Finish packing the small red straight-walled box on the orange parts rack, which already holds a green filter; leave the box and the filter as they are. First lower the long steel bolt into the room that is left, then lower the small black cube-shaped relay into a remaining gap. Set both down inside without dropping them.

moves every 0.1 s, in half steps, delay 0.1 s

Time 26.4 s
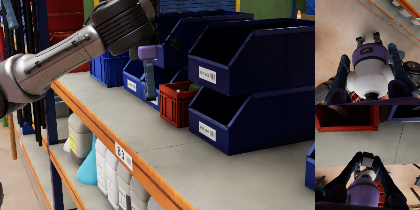C515 R492569556506600499514498401026e478515478 L386530580500600500592500461100e309490598

R561474546498478500500
R563488546498478498500
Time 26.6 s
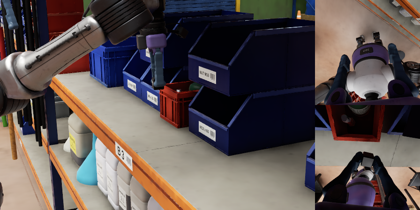C515 R499565561506600498522497403026e478512485 L386530580500600500592500461100e309490598

R554496539500482498500
R541500530500486498500
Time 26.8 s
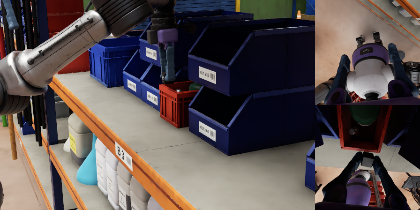C515 R505564566506600497530496405026e479511492 L386530580500600500592500461100e309490598

R530502519500490498500
R519504512
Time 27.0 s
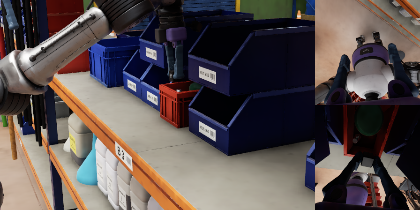C515 R509564569507600497535495406026e479510495 L386530580500600500592500461100e309490598

R511502507500498500500
R504500504
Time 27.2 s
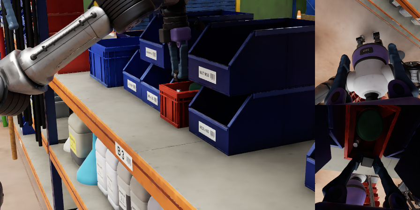C515 R511565570507600497536495407026e479510496 L386530580500600500592500461100e309490598

hold
hold
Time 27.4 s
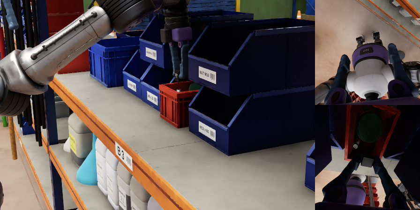C515 R511564570507600497536495407026e479510497 L386530580500600500592500461100e309490598

hold
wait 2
R500508500
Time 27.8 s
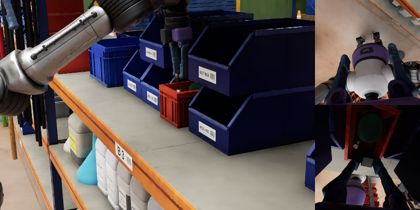C515 R511564570507600497536495407026e479510497 L386530580500600500592500461100e309490598

R500518498
R500532496502500500500
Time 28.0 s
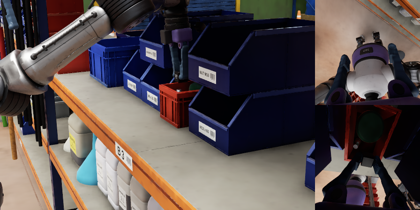C515 R511566570507600497536495407026e480511496 L386530580500600500592500461100e309490598

R497542494
R495548494
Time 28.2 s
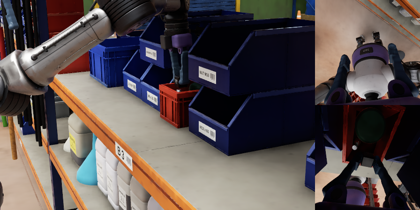C515 R511571570507600498536496407026e481513495 L386530580500600500592500461100e309490598

R495550494
R496548496
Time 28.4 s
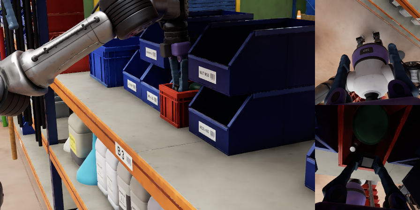C515 R511577569507600498536496407026e482514494 L386530580500600500592500461100e309490598

R496546498
R496544498
